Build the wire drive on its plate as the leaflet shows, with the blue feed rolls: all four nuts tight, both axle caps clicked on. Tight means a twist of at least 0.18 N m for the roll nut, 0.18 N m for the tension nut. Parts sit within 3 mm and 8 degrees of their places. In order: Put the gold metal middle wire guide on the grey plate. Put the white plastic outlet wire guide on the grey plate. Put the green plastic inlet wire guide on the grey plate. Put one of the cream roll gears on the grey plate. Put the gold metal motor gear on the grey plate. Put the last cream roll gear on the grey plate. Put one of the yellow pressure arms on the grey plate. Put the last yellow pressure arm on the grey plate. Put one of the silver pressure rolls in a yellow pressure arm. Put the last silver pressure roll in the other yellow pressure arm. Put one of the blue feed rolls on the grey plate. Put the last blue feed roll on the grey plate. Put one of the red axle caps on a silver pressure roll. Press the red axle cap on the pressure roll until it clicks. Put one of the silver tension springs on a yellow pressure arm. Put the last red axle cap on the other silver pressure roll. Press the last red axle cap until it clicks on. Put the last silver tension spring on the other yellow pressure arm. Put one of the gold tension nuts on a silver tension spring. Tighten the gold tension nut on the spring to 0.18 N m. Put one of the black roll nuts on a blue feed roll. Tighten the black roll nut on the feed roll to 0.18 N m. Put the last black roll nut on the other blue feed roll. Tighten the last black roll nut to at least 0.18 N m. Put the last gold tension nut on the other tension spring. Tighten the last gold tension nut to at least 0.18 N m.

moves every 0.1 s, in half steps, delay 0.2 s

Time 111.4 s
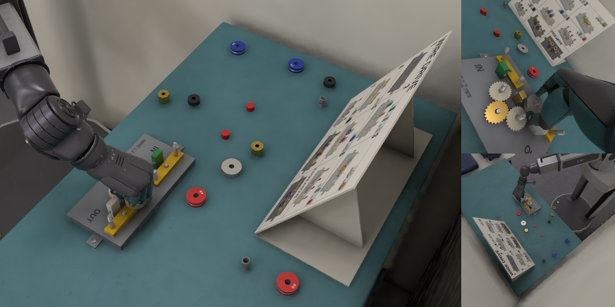C551 R456712395500600500599500488018t515517622i515569623m507533570r492528565l483531556e415658414

R501496498r501500500l500500501
R501484498t500496500i500504500
R503472499t500499500i500502500m500500503r500500503l500500502
R513458505500502500500t500497500i500506500l501499504
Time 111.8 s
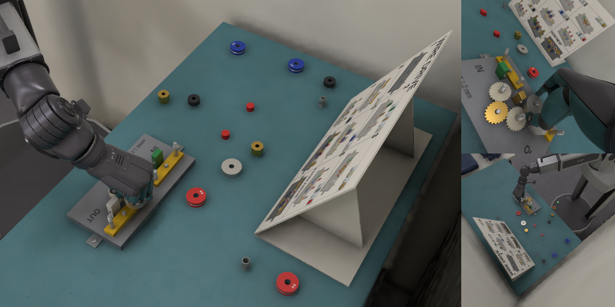C551 R457711395500600500599500488020t515516622i515570623m507533570r492528565l483531556e415657414

R531454515500504500500t501495500i500509500m499502510r499501506l500500504
R561468530500510500500i500510500m499502507r499502507l500501508
R587488544500516500500t500497500m499501505l500501506
R608498556500518500500t500501500i500502500m500501506r500500504l500500506
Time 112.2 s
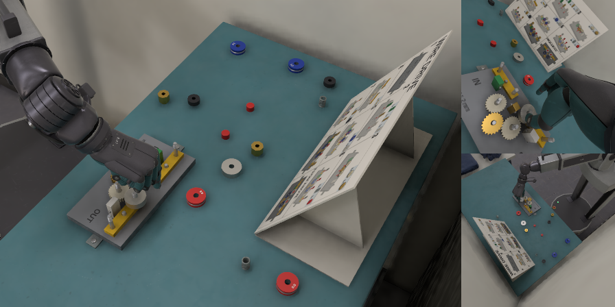C551 R463702398500600500599500485030t515511622i515579623m507534578r492529571l483531561e420650418

R618500559500520500500t500502500m500502507r500501503l500500505
R615502557500520500500t500503500m500502507r500501503
R605504554501518498500m500501503
R581520543499514497500m500501502r500501501l500501502
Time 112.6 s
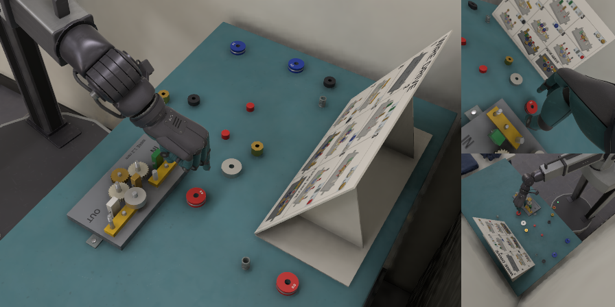C551 R489702411499600500595501469031t515513622i516581623m506536585r491531577l482531568e441650431

R559538531499510497500
R532538516l500501502
R515528506500502500500
R503514502500502500500
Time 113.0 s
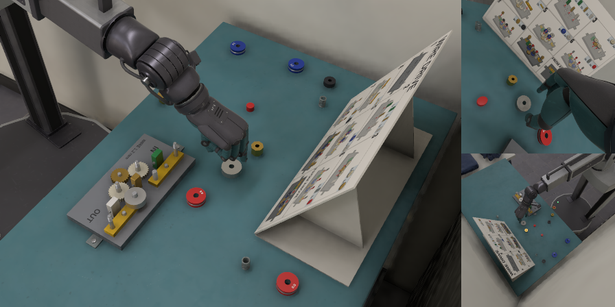C551 R500708417500600500593500464030t515514622i516581623m507536586r491532578l482531569e453655438

R500506500l500501501
hold
hold
hold
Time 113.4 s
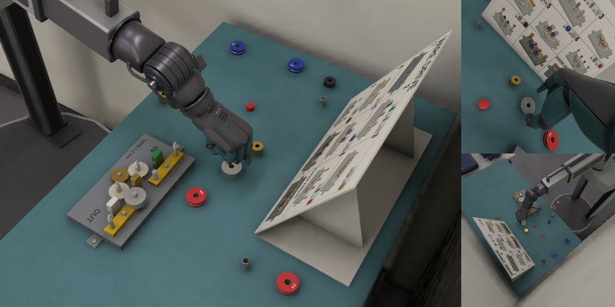C551 R501710417500600500593500463030t515514622i516581623m507536586r491532578l482532570e453657439

R499500497
hold
R497500496
hold
R499500497
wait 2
R501510498
R499522497
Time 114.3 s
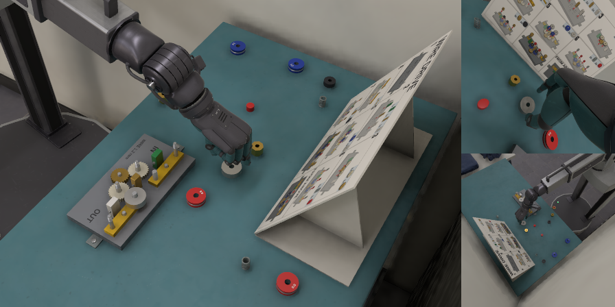C551 R500710417500600500593500463030t515514622i516581623m507536586r491532578l482532570e453657438

R499534497
R498538499t500501500i499502500
R500530500t500505500i499498500
R501516498t500508500i500495500
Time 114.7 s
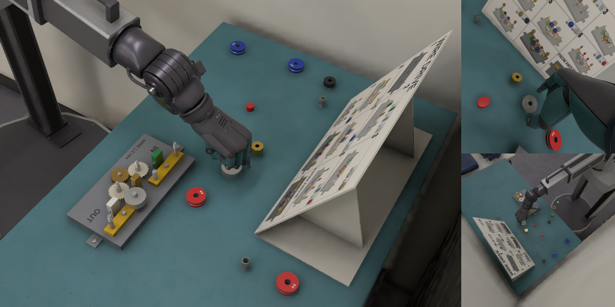C551 R500715417500600500593500463030t515514622i516581623m507536586r491532578l482532570e453662438

Rt500510500i500491500
hold
R498500499t500501500i500493500
Rt500495499i500493499
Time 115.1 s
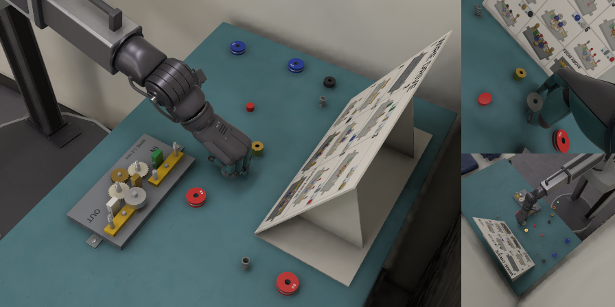C551 R500718417500600500593500463019t515522623i515575623m507536586r491532578l482532570e453664438

Rt500502498i501486498m500499498r500499497l501500498
Rt501512496i502482497m500498496r500499496l501499496
Rt502518495r500499496l502499496
Rt502520495i502485498m500498496r500499496l502499496
